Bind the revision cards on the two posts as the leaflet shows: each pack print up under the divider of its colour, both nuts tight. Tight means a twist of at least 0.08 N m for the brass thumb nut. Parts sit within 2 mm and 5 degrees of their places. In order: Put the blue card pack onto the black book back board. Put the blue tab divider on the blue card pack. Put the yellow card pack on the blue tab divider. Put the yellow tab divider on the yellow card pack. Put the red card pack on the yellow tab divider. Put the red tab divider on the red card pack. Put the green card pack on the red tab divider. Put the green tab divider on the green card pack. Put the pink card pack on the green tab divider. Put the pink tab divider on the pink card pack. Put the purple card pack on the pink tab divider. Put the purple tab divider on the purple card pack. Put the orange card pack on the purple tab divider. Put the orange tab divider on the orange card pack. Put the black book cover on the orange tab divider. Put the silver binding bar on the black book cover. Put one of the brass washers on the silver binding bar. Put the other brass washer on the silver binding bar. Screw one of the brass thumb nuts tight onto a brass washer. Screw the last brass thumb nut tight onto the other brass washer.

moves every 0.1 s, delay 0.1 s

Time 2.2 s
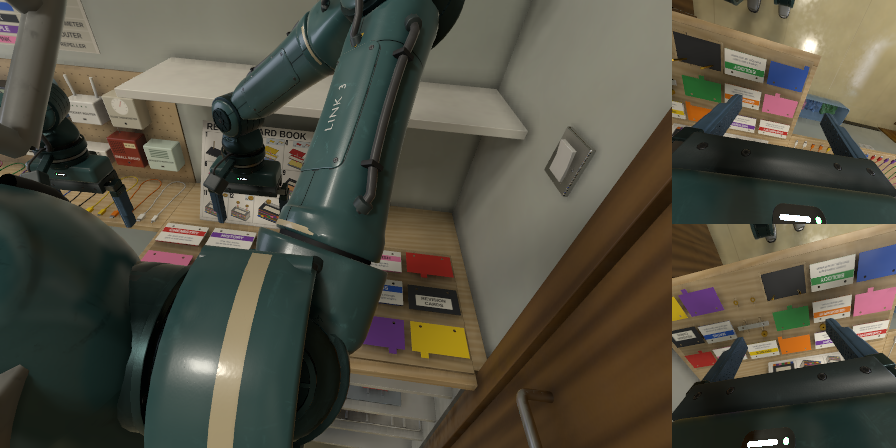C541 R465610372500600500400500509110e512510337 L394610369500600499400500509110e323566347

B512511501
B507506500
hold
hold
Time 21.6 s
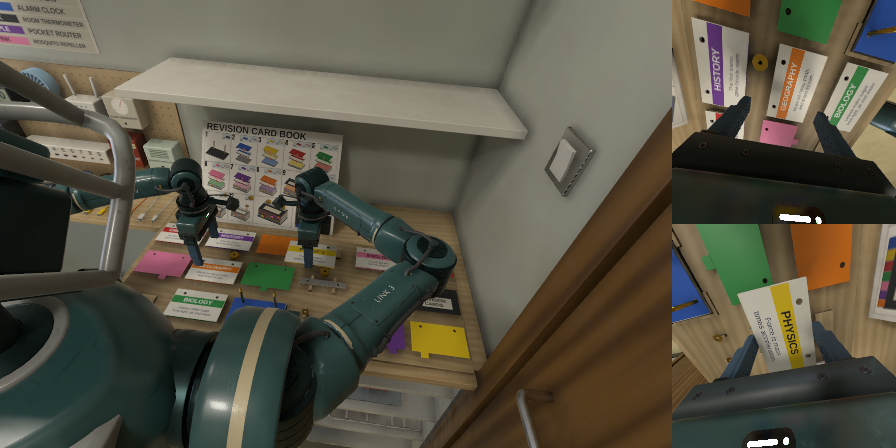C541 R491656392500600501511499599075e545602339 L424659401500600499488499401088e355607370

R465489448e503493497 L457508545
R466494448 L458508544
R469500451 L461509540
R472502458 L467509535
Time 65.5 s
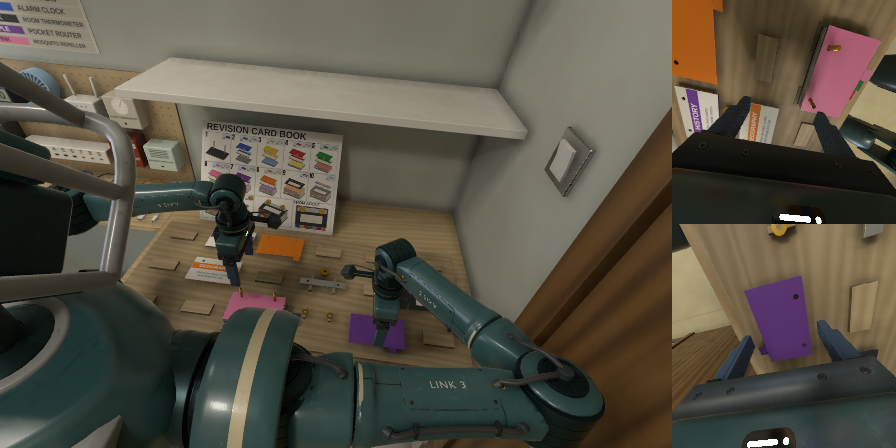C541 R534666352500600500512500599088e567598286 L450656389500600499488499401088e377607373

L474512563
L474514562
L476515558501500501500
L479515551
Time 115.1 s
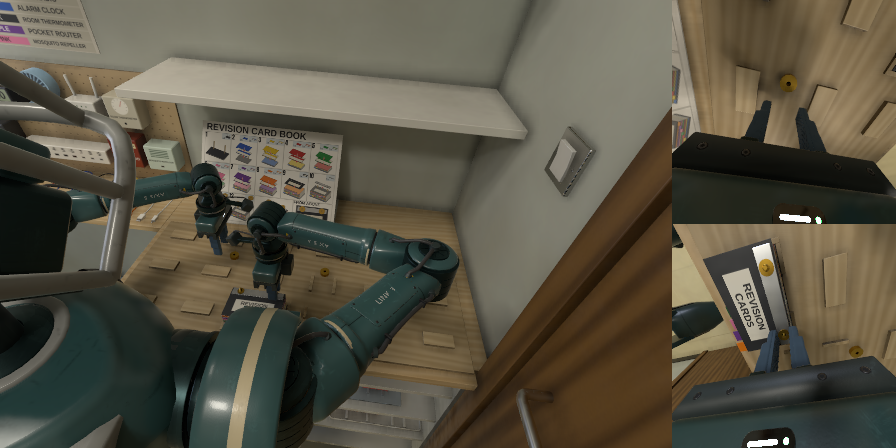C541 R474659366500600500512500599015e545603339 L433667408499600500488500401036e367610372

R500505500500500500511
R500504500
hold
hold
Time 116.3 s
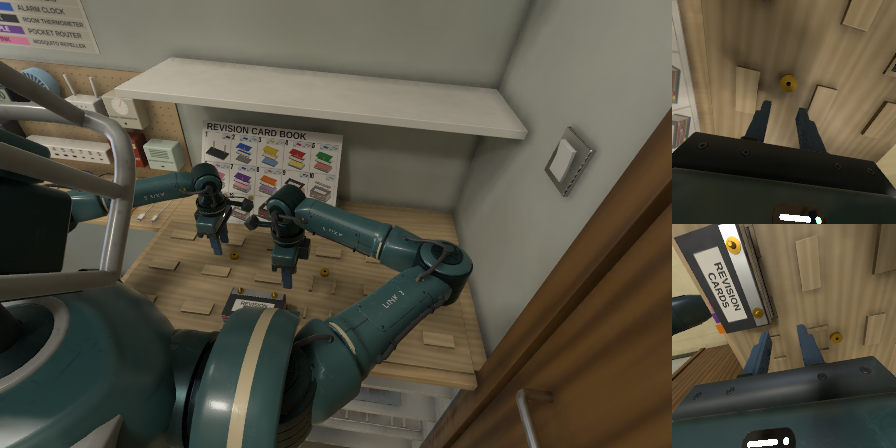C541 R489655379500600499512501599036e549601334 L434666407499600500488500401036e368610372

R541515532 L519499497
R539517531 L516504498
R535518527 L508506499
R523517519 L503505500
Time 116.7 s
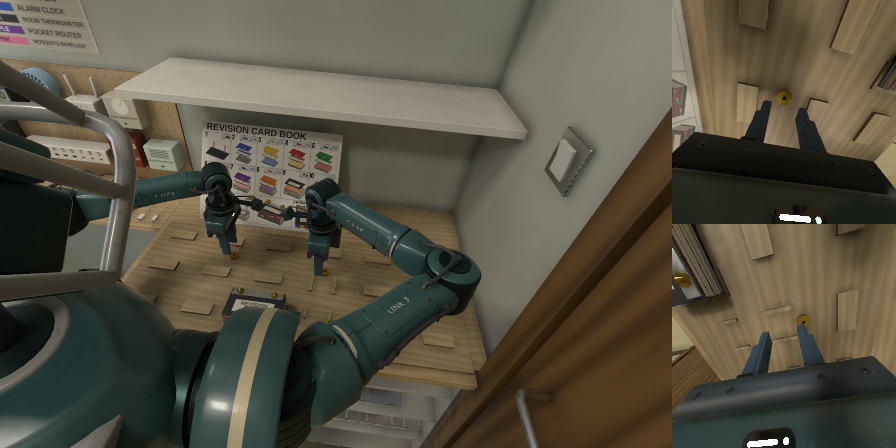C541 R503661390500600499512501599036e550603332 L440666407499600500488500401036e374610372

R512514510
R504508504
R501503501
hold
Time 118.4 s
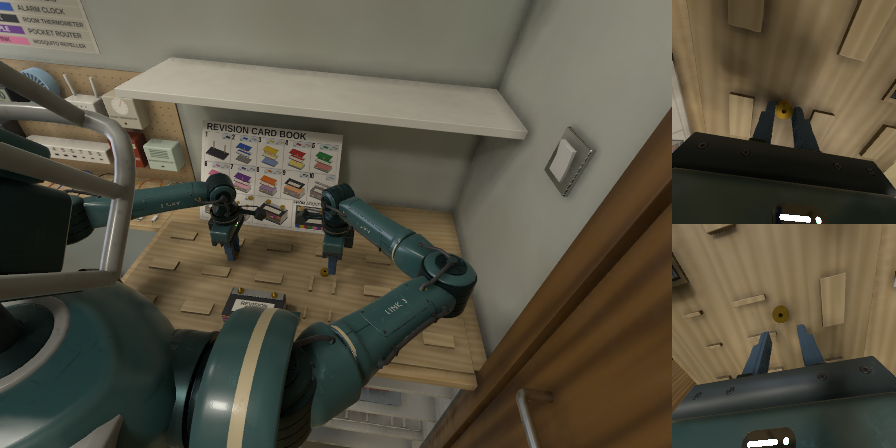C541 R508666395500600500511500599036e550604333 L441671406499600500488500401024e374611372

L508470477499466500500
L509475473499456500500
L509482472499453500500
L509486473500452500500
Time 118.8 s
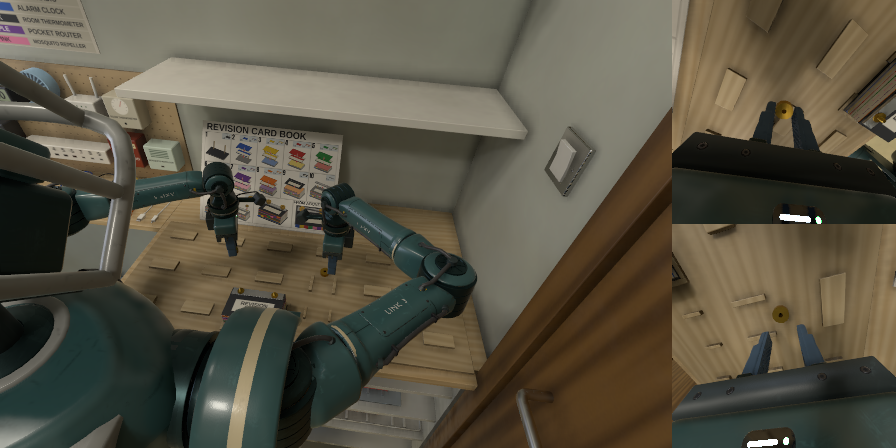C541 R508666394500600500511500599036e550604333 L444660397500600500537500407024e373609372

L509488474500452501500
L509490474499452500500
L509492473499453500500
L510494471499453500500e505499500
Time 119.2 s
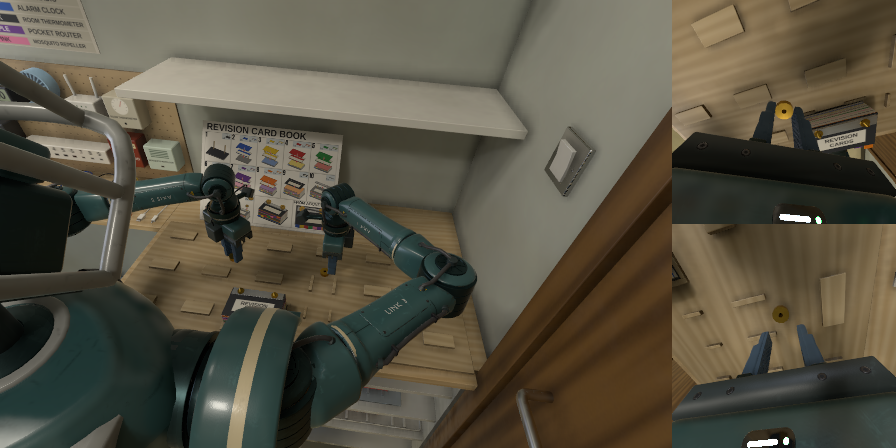C541 R508666394500600499511501599036e550604333 L449654385500600500592500460024e375610372

L511496469500453500500e508498500
L512497466500455500500e511496500
L511498465499460501500e511490501
L509498472499474500500
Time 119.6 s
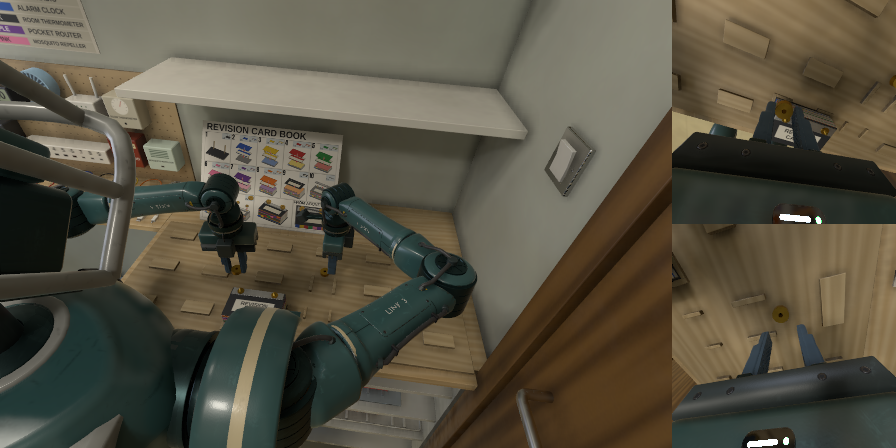C541 R508666394500600500511500599036e550604333 L453653373500600500599500517024e379607372

L506499482500488500500
L504500490
hold
L500500500
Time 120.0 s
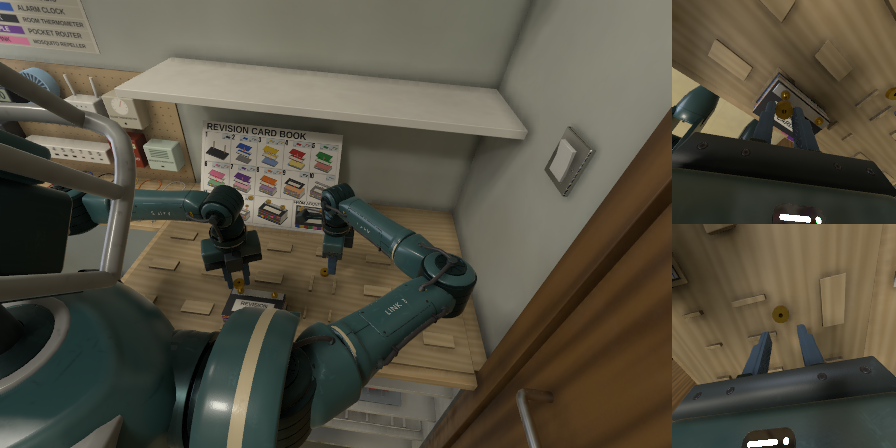C541 R508666394500600500511500599036e550605333 L456652366500600500594500533024e381607372

hold
hold
L499503503
L498507505
L498508506
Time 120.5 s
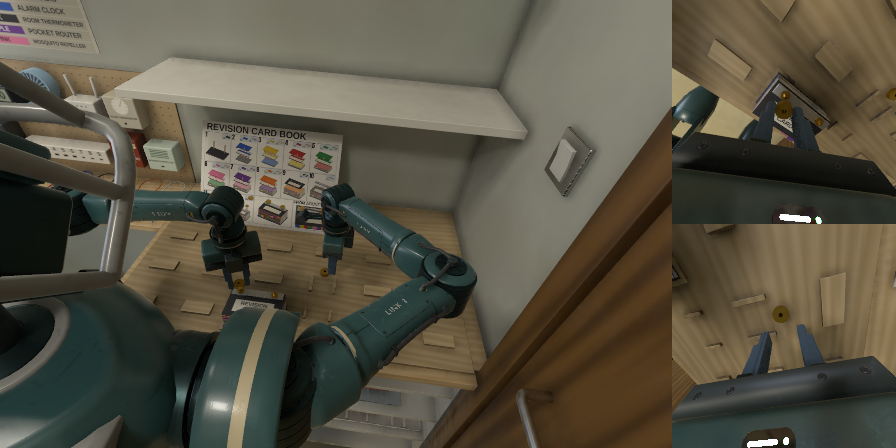C541 R508666394500600500511500599036e550605333 L455654367500600500594500533024e380607372

L499506505
L499504503
L500504501
L500506500
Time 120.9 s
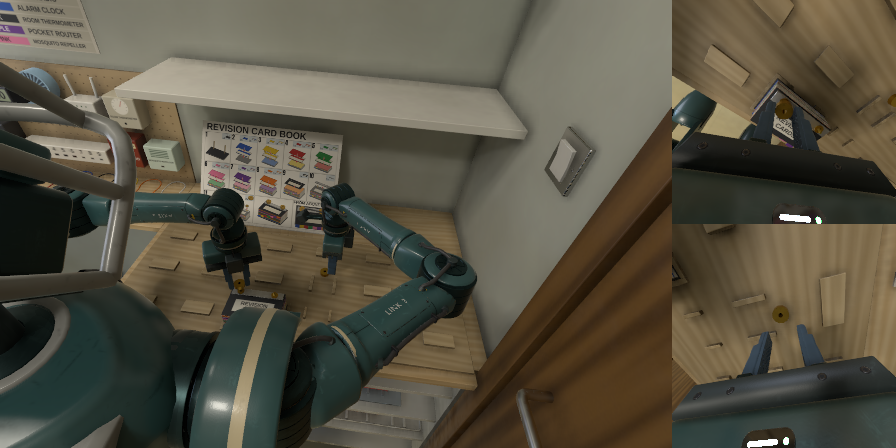C541 R508666394500600500511500599036e550605333 L455656368500600500594500533024e380608372

L500507499
hold
hold
L500500500
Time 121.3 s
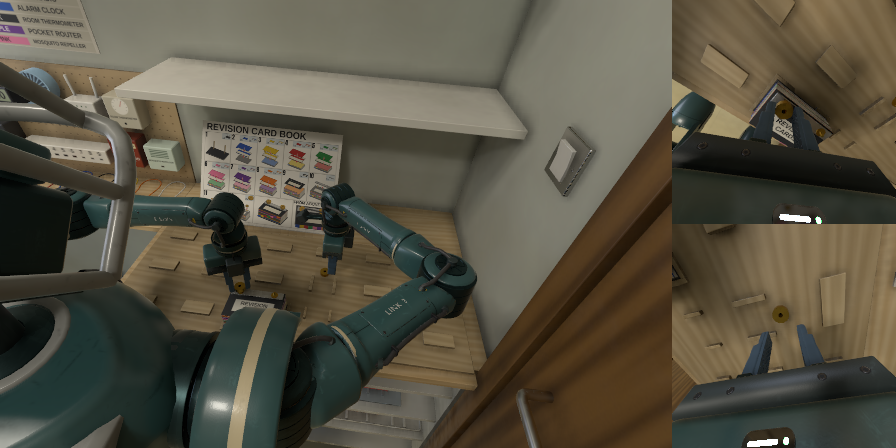C541 R508666394500600500511500599036e550605333 L455658368500600500594500533024e380609372

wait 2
L500502500
L500504500
hold
L500503500500504500500
L500503500500523500500
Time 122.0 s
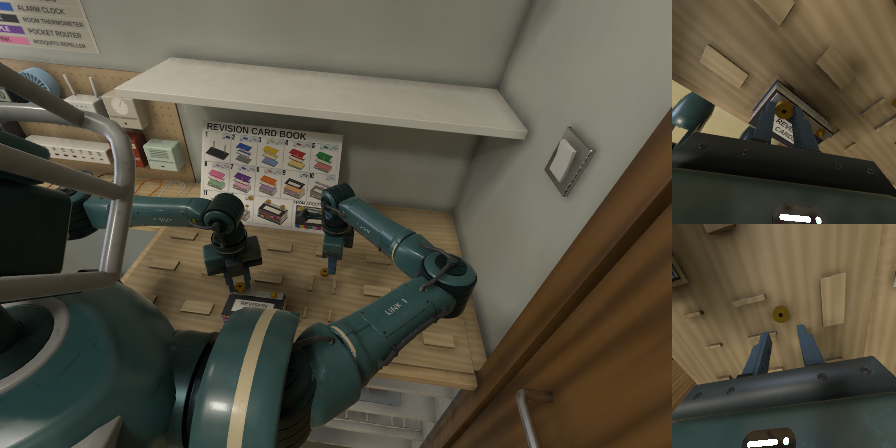C541 R508666394500600500511500599036e550605333 L455658368500600500595500531024e380609372

L500503500500544500500
L500503500500554500500
L501503500500556500500
L501503500500558500500
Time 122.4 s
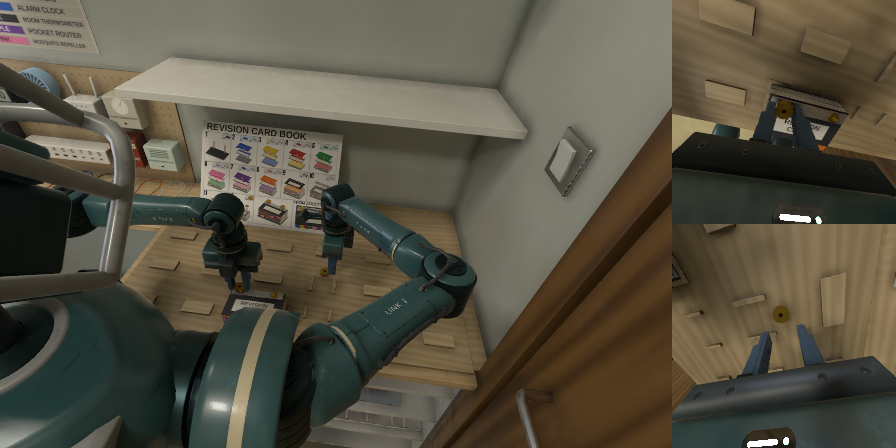C541 R508666394500600500511500599036e550605333 L455658368500600500593500463024e380607372

L501503500500558500500
L501503500500557500500
L501503500500557499500
L501503500500557499500
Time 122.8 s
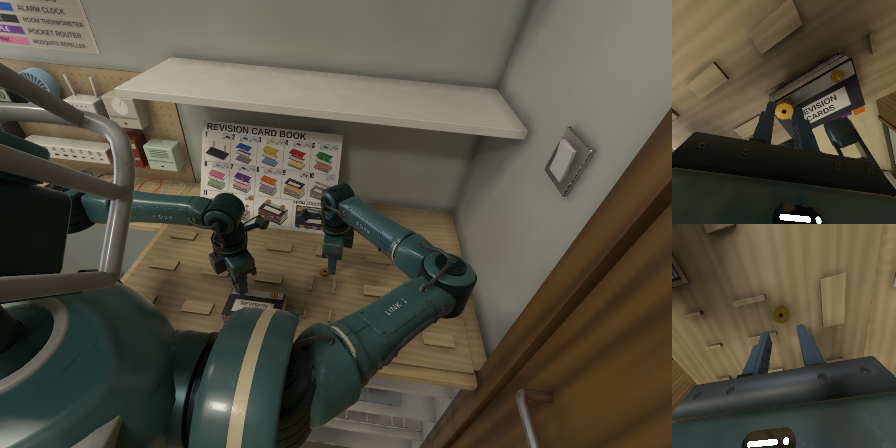C541 R508666394500600500511500599036e550605333 L455658368499600500545500410024e379605373

L501503500500558500500
L501503499500557500500
L501503499500558500500
L501503499500558500500
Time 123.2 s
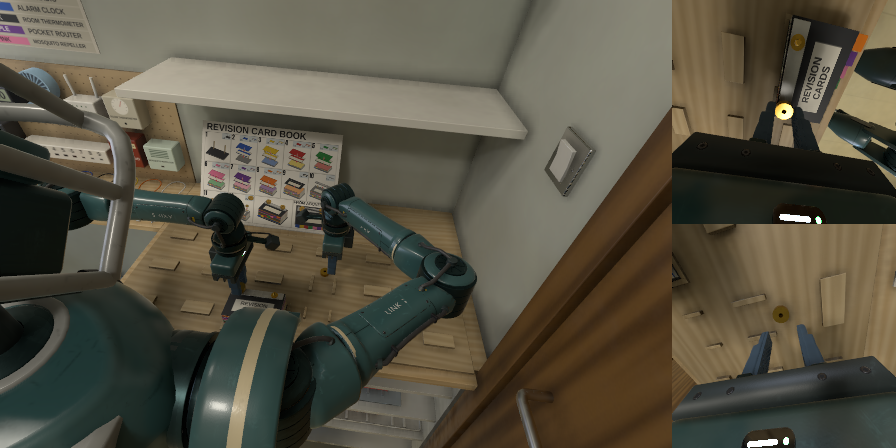C541 R508666394500600500511500599036e550605333 L455658368500600500464500407024e379603373

L501503499500557500500
L501503499499558500500
L501503499499558500500
L501503499500558500500
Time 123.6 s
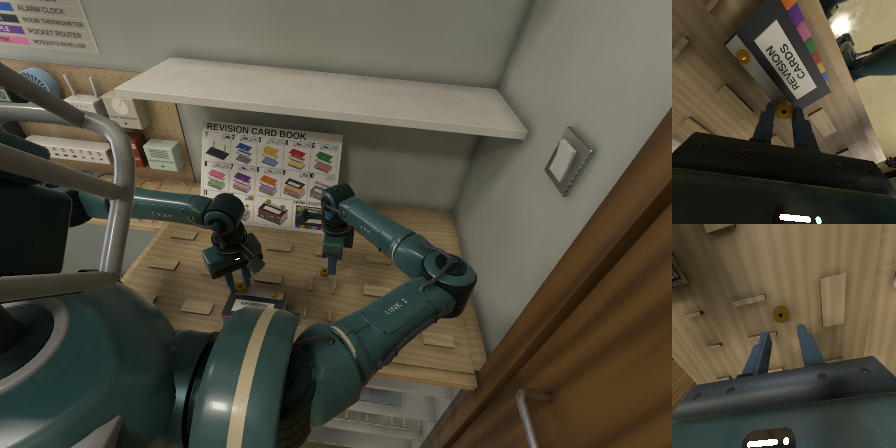C541 R508666394500600500511500599036e550605333 L455658368500600500404499473024e380602373

L501503499500557500500
L501503499500557500500
L500503499499558500500
L500503499499558500500
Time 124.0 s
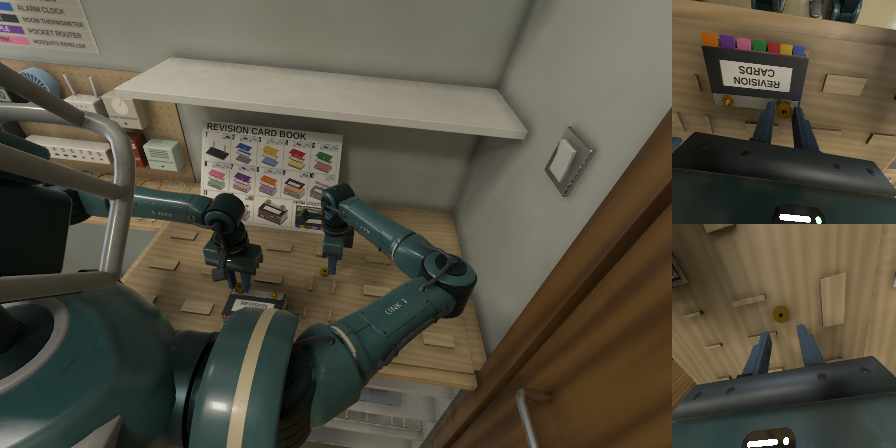C541 R508666394500600500511500599036e550605333 L455658368500600500415500553024e380601373

L500503499500557500500
L500503499500557500500
L500503499500554500500
L500503499500535500500
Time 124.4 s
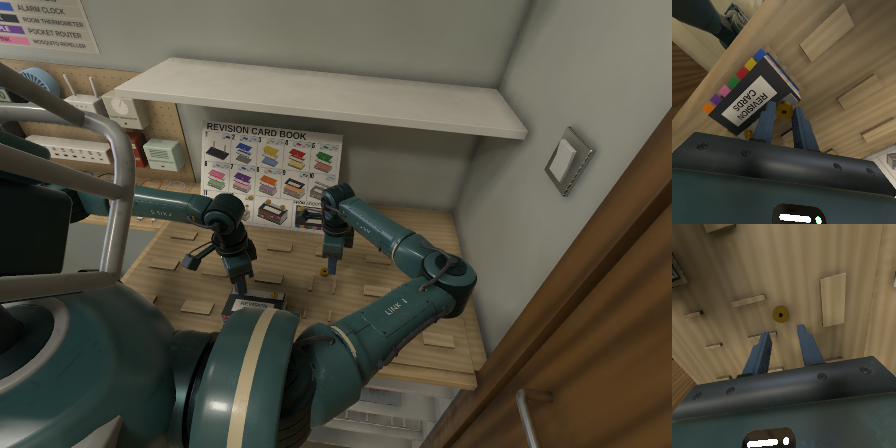C541 R508666394500600500511500599036e550605333 L455659368500600500470500596024e380600373

hold
hold
hold
L500503499499501500510
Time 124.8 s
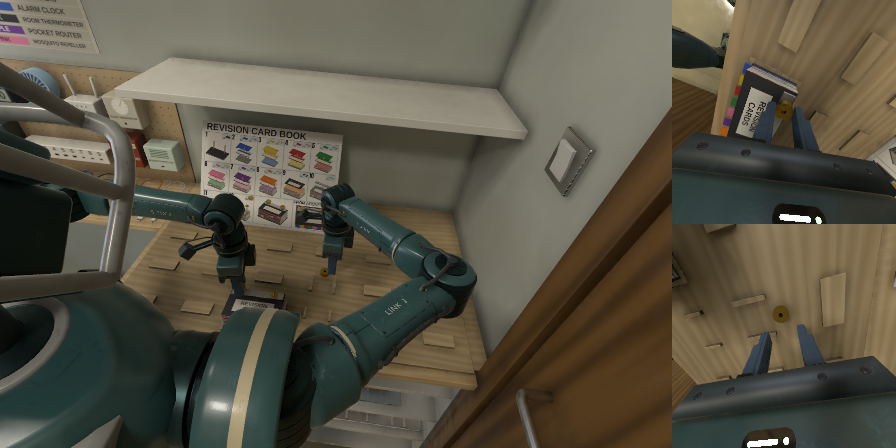C541 R508666394500600500511500599036e550605333 L455659368500600500491500600024e379600373

L500503499499501500508
L500502500500500500500
hold
L500500500500487500500
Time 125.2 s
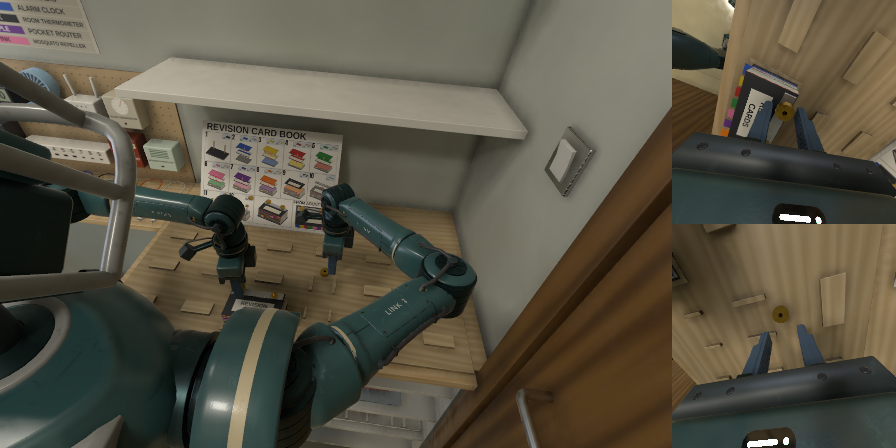C541 R508666394500600500511500599036e550605333 L455659368500600499491501600032e379600373

L500500500500465500500
L500500500500449500500
L500500500500444500500
L500500500499443500500
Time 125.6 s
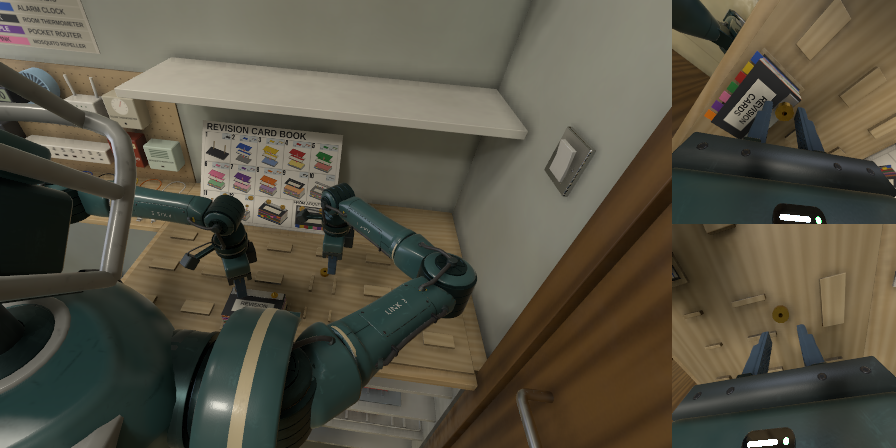C541 R508666394500600500511500599036e550605333 L455659368500600500442500581032e379601373

L500500500499442500500
L500500500500443501500
L500500500500443501500
L500500500500443500500
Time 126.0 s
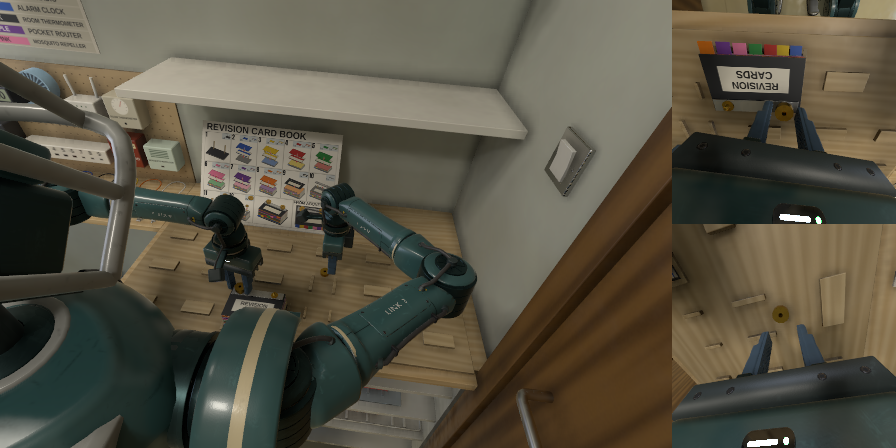C541 R508666394500600500511500599036e550605333 L455659368499600500401499511032e380601373

L500500500500443500500
L500500500500443500500
L500500500500443500500
L500500500500443500500
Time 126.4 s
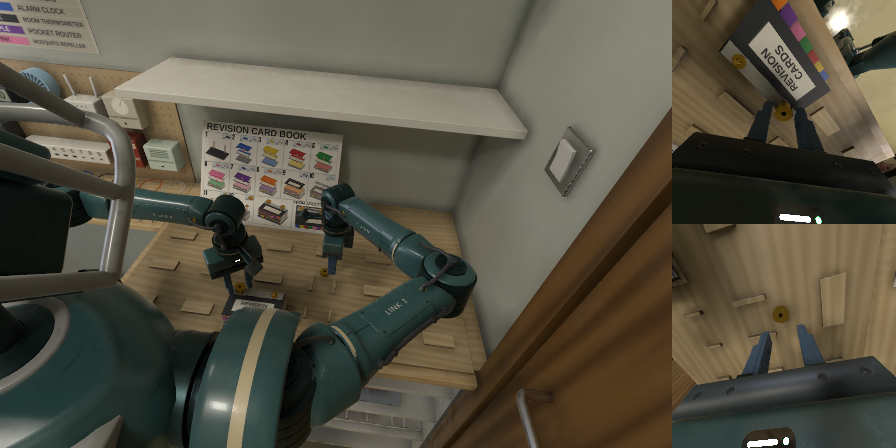C541 R508666394500600500511500599036e550605333 L455659368500600500425499433032e380603373

L500500500500443500500
L500501500500442500500
L500501500500442500500
L500500500500442500500e500508499
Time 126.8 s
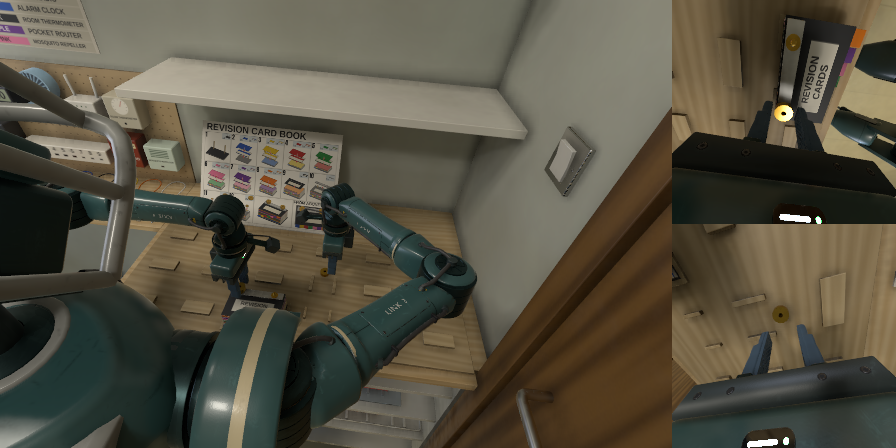C541 R508666394500600500511500599036e550605333 L455659368500600500499500400032e380604373

L500499500500443500500
L500500500500443500500
L500500500500443500500
L500500500500443500500
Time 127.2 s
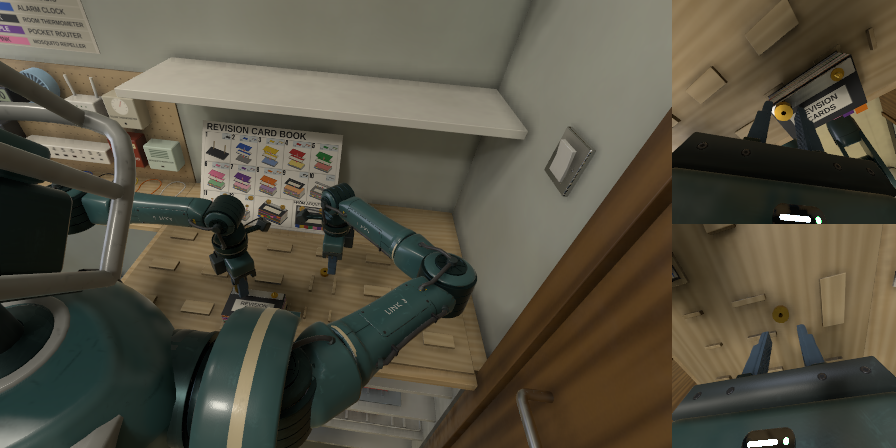C541 R508666394500600500511500599036e550604333 L455659368500600500574500432032e379607372

L500500500500442500500
L500501500500442500500
L500500500499443500500
L500500500499443500500
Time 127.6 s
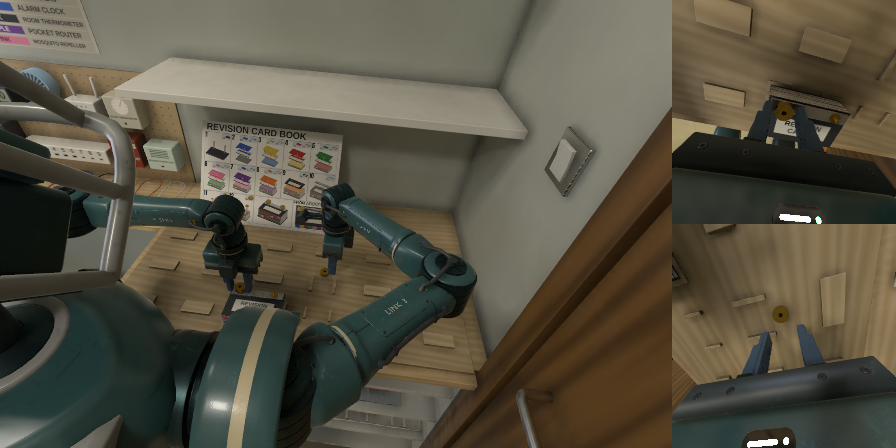C541 R508666394500600500511500599036e550604333 L455659368500600500600500510032e379609372

L500500500500442501500
L500500500500455501500
L500500500500478500500
L500500500500494500500
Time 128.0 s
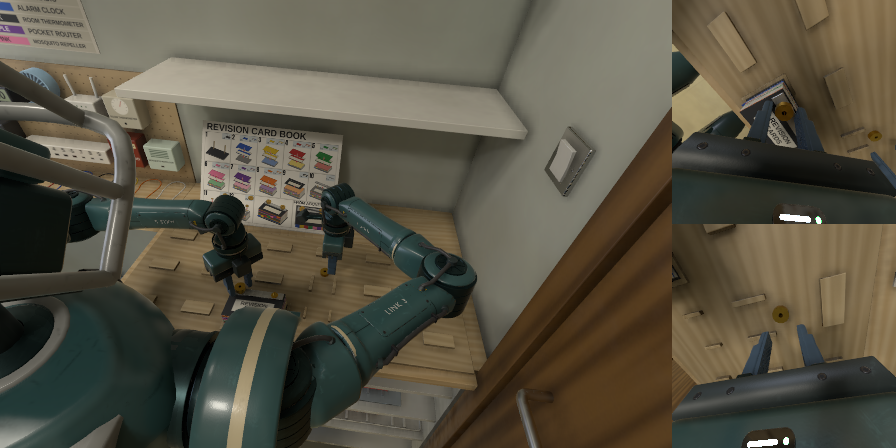C541 R508666394500600500511500599036e550604333 L455659368500600500569501572032e380611372

hold
L500500500500500500487
hold
hold
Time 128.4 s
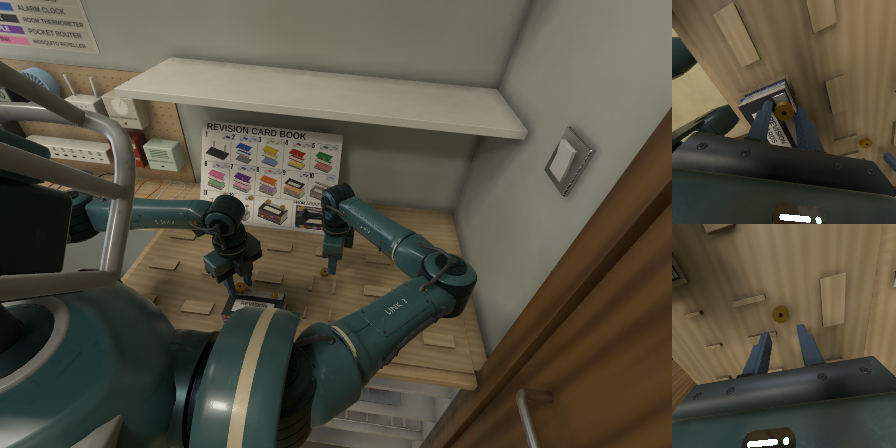C541 R508666394500600500511500599036e550604333 L455659368500600500568500574025e380611372

hold
L500500500500513500500
L500500500500535500493
L500500500500551500504
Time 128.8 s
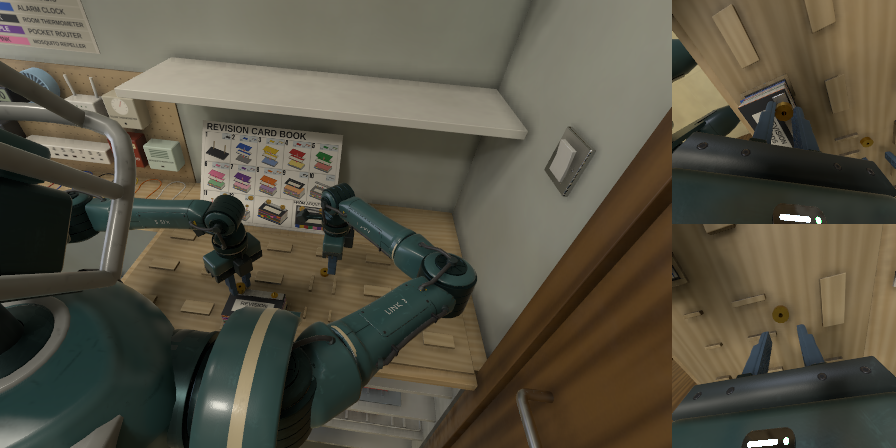C541 R508666394500600500511500599036e550604333 L455659368500600500583500556024e380610372

L500500500500557500500
L500500500500557500500
L500500500500557499500
L500500500500558499500
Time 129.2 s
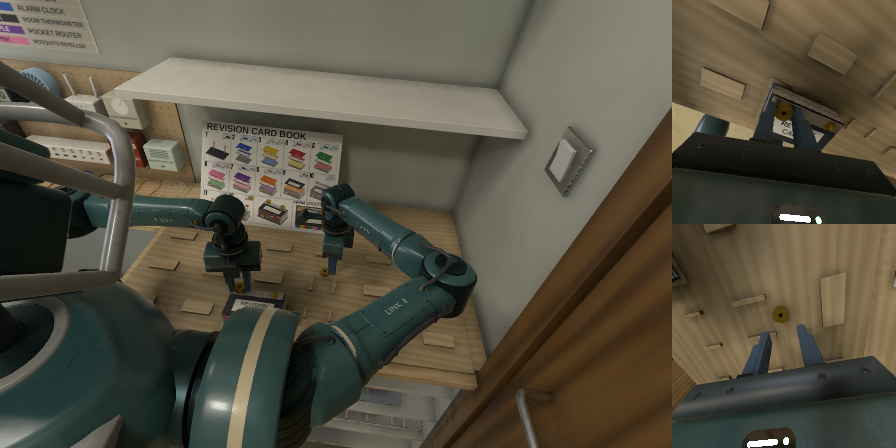C541 R508666394500600500511500599036e550604333 L455659368500600499597500477024e379608372

L500500500500558500500
L500500500500557500500
L500500500500558500500
L501500500500558499500
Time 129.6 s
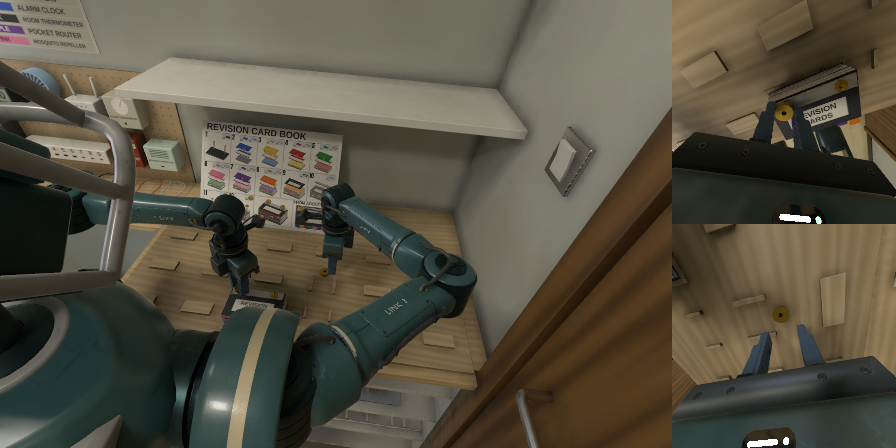C541 R508666394500600500511500599036e550604333 L455659368500600499548500412024e380605373

L501500500500557499500
L501500500500557499500
L500500500500558500500
L500500500500558500500
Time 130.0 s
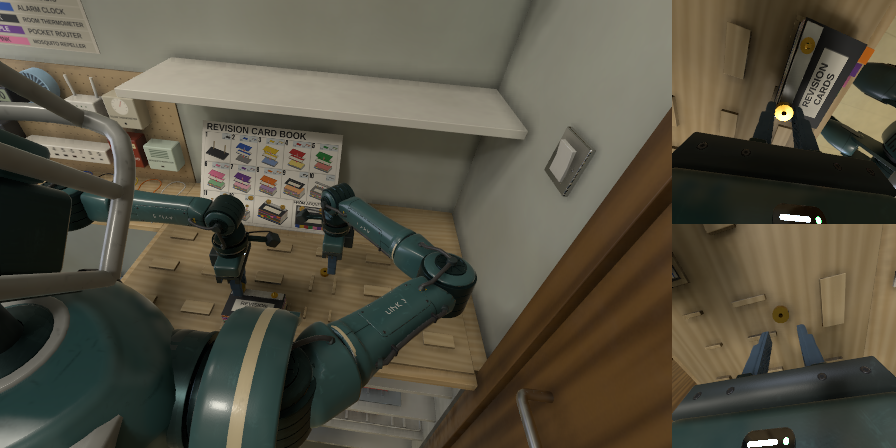C541 R508666394500600500511500599036e550604333 L455659368500600499477499403024e380604373

L501500500500557499500
L501500499500557499500
L501500499500557499500
L500500499501558500500
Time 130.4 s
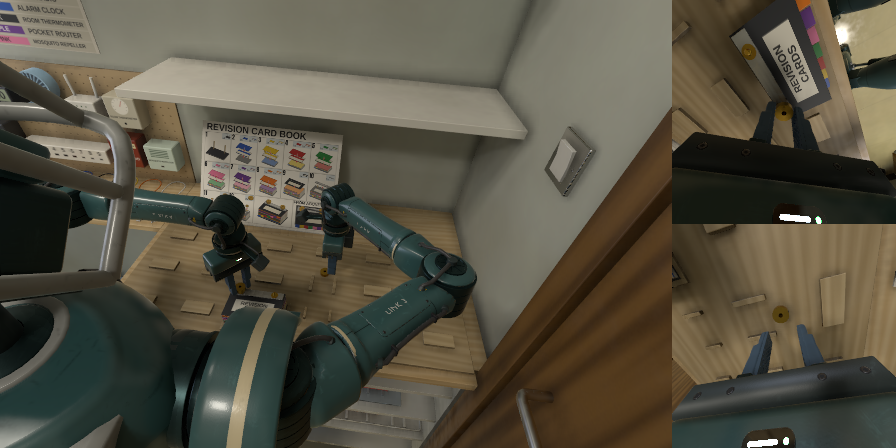C541 R508666395500600500511500599036e550604333 L455659368500600499412499452024e380602373

L500500499500558500500
L500500500500558500500
L500500500500557500500
L500500500500557500500
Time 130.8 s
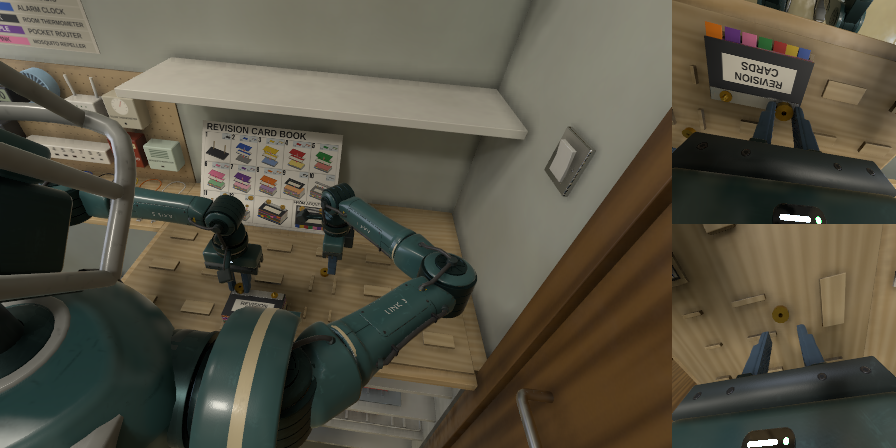C541 R508666394500600500511500599036e550604333 L455660368500600500410500543024e380601373

L500500500500557500500
L500500500500557500500
L500500500500558500500
L500500500500545500500
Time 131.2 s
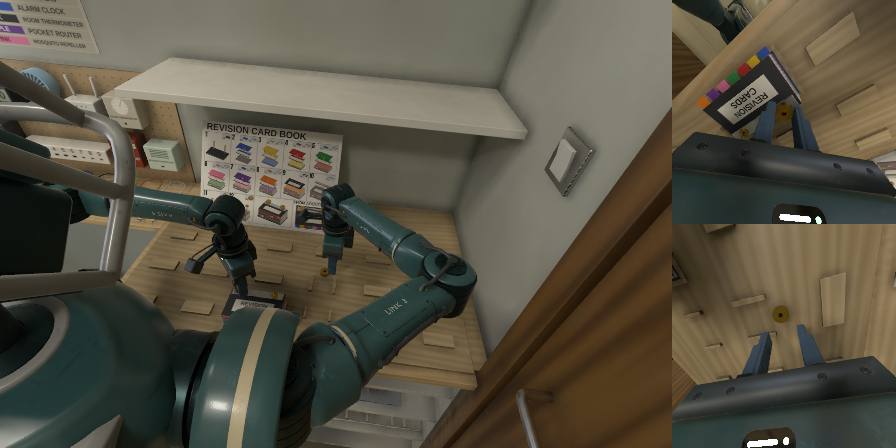C541 R508666394500600500511500599036e550604333 L455660368500600500461500592024e380600373

L500500500500523500500
hold
hold
L500500500500500500510
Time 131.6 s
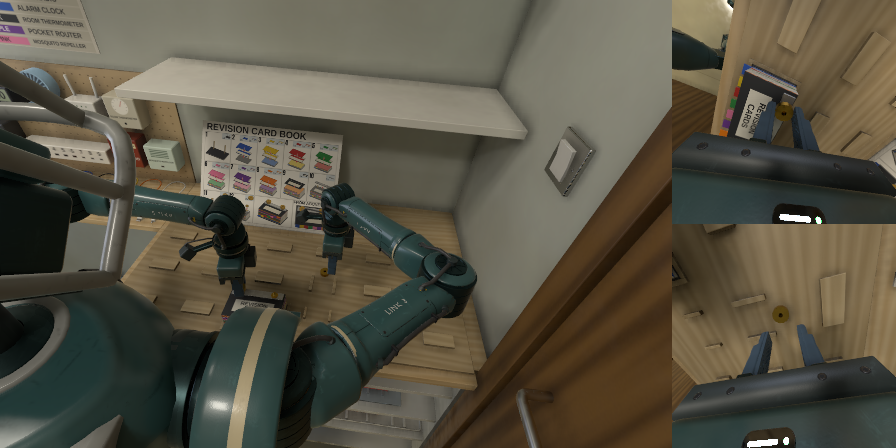C541 R508666394500600500511500599036e550604333 L455660368499600500491500600024e380600373

L500500500500500500508
hold
hold
L500500500500496500500
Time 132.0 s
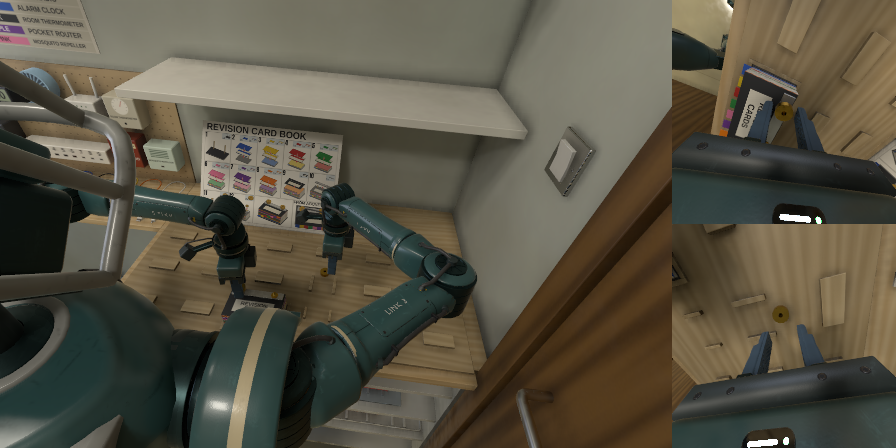C541 R508666394500600500511500599036e550604333 L455660368499600500491500600032e380600373

L500500500500477500500
L500500500500456500500
L500500500500445500500
L500500500500443500500
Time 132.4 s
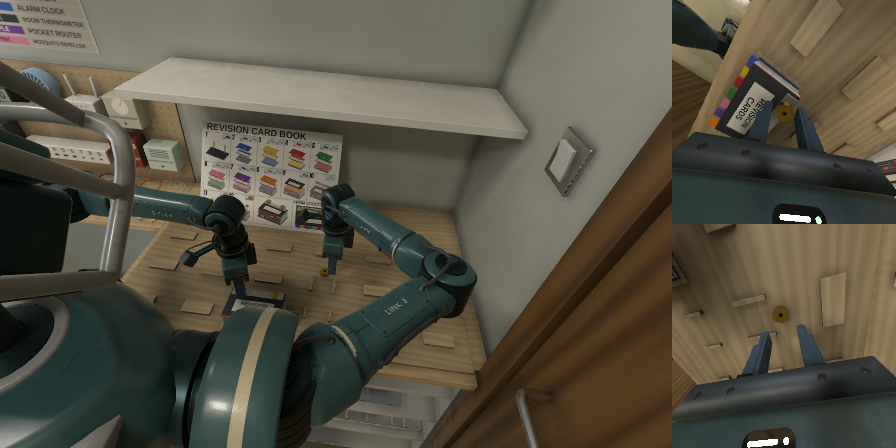C541 R508666394500600500511500599036e550604333 L455660368500600500451500587032e380600373

L500500500500442500500
L500501500500442500500
L500501500499442500500
L500500500499443500500
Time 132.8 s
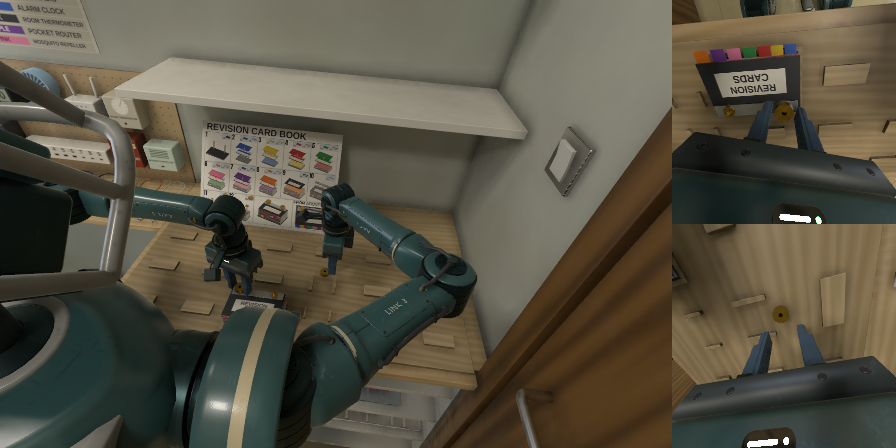C541 R508666394500600500511500599036e550604333 L455660368500600500402500521032e380601373

L500500500500443500500
L500500500500442500500
L500500500500443500500
L500500500500443500500
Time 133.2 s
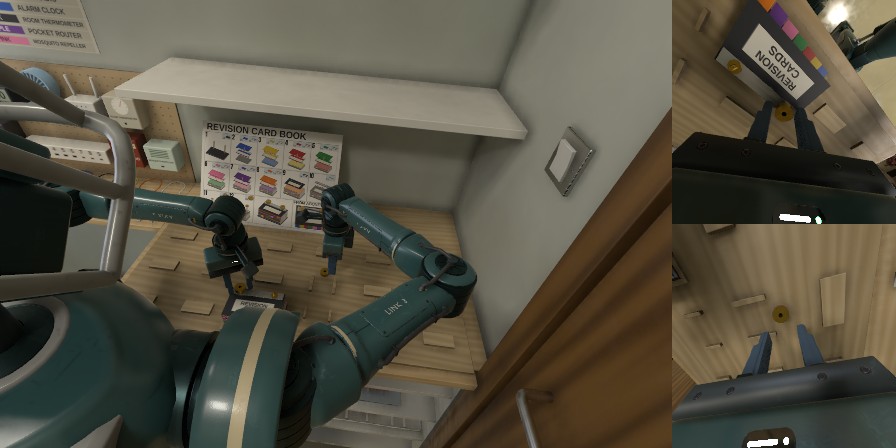C541 R508666394500600500511500599036e550604333 L455660368500600499419499441032e379602373

L500500500500443500500
L500500500500442500500
L500500500500443500500
L500500500500443500500e501508499
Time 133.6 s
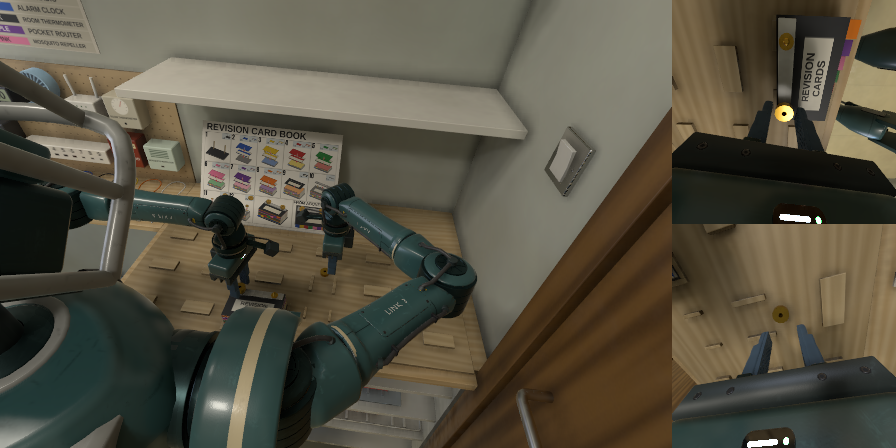C541 R508666394500600500511500599036e550604333 L455660368500600500499500400032e379604373

L500500500500442500500
L500500500499443500500
L500500500499443501500
L500500500500443501500
